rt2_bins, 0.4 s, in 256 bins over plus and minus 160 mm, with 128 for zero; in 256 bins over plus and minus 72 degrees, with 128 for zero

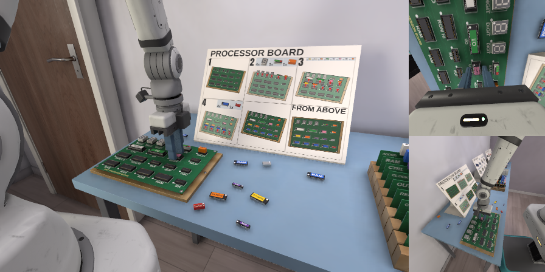R 463 -33 37, 0 -1 -100, 97 -26 0, 24. Base. Camera -12 -221 324, 88 20 -44, 19 -98 -6

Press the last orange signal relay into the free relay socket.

0 157 142 153 130 127 105 177 128 128 128
